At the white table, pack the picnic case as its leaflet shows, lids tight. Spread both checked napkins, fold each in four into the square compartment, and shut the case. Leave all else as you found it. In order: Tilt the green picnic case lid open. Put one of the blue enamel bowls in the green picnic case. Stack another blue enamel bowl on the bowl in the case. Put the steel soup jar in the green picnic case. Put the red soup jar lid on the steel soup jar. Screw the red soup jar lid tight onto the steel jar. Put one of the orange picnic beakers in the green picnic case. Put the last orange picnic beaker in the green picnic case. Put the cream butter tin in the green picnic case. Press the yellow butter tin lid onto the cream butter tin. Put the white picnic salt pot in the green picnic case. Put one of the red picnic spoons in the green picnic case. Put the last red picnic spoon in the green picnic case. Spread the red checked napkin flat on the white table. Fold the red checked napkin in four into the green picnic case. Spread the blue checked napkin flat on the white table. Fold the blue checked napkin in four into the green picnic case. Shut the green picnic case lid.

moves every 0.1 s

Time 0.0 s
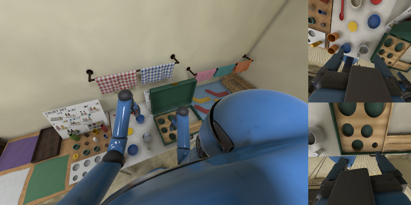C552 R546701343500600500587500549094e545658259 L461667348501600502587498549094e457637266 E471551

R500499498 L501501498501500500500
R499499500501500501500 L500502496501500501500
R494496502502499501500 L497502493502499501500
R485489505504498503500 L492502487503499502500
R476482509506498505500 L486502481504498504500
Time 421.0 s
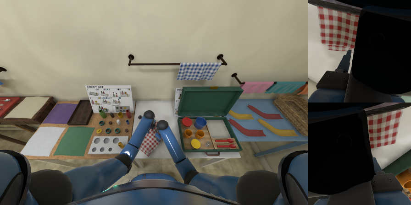C551 R512714327501600500563499578050e547656248 L490714346500600499437499423050e458651266 E500550

R500519498e492516522 L500519499e507510524
R499516498e492516522 L500516499e507510524
R499509498e492510522 L501508498e507504523
hold
hold
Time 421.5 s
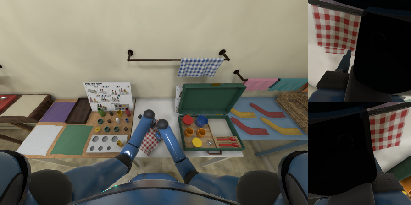C551 R512712328501600501563499578050e547657249 L490711346500600499437500423050e458652266 E500550

R500501498 L500501498
hold
hold
R499504499500501500500 L500503499
R499507499 L499507499
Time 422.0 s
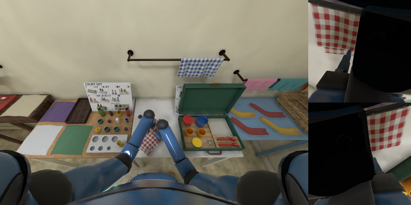C551 R512713328501600500564499577050e547657249 L490712346500600499437500423050e458652266 E500550

R498510499 L499511499
R498513499500500501500 L499513499
R499515499 L499514499501501500500
R499515499 L499514499
R499514499 L499513498
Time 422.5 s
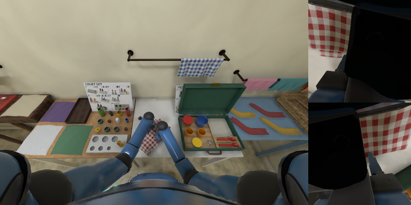C551 R511720328500600500564500577050e546657249 L489720347500600500436500423050e458652267 E500550

R499512498 L500511498
R500510498 L501510498
R500508498 L501508498
R500506498 L500505498
R500504498 L500503498
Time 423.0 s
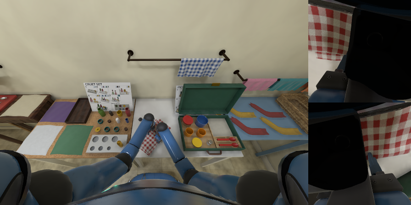C551 R512724328500600500564500577050e546657250 L489724347500600500436500423050e458652267 E500550

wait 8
R499502498
hold
hold
R500502498500500500494 L500501498500500500494
hold
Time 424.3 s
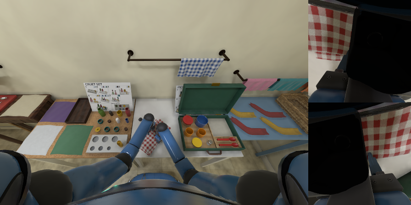C551 R511724328500600500564500577050e546657250 L489724347500600500436500423050e458652267 E500550

hold
hold
hold
hold
R500502499500500500495 L500501498500500500495
hold
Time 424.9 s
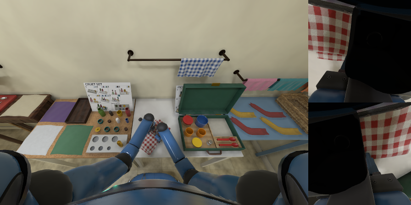C551 R512724329500600500564500577039e546657250 L489724347500600500436500423039e458652267 E500550

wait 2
R499502498500500500494 L500501498500500500494
hold
R500502499 L500501499
hold
R500502498500500500494 L500501499500500500494
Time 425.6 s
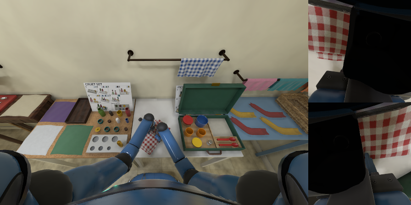C551 R511724329499600500564500577028e546657250 L489724347500600500436500423028e458652267 E500550

hold
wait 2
R500502499500500499494 L500501499501500500494
hold
R499502498500500500500
hold
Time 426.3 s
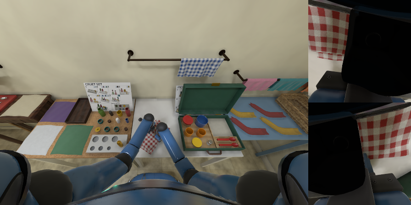C551 R511724329500600500564500577021e546657250 L489724347500600500436500423022e458652267 E500550

R500502499500500500495 L501501499500500500494
hold
hold
L500500499
R500501498500500500494 L500500499500500500494
hold
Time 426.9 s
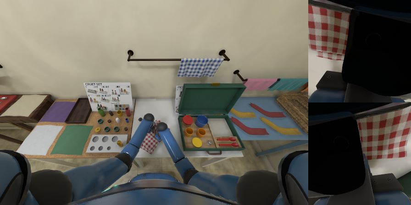C551 R512724328500600500564500577011e546657250 L489724346500600500436500423010e458652267 E500550

hold
hold
R500501498500500500496 L500500498500500500497
hold
hold
hold
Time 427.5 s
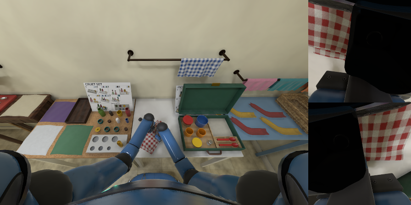C551 R512724328499600500564501577005e546657250 L489724346500600500436500423004e458652267 E500550

R500501499500500500495 L501500498500500500495
hold
hold
R499501498
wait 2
L500500498
R500500498
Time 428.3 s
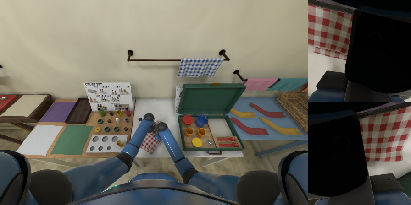C551 R511724328499600500564501577002e546657250 L490723346500600500436500423002e458652267 E500550

L500500498
hold
hold
L499499497501500500500
L498497496
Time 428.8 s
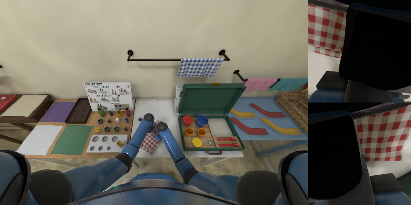C551 R512724328499600499564501577002e546657250 L489723346500600500436500423002e458652267 E500550

L496498495
L495499494
L495501494
L496503495
L498504497
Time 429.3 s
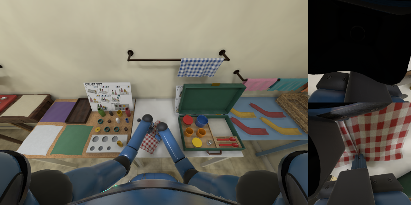C551 R512724328499600500564501577002e546657250 L487723344500600500436500423002e456653264 E500550

L499503498500500500510
L500502499500500500508
hold
hold
hold
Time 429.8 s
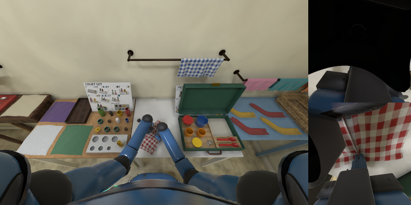C551 R512724328499600499564501577002e546657250 L487724344500600500436500423010e456653264 E500550

hold
L500501498501500500510
hold
hold
hold
hold
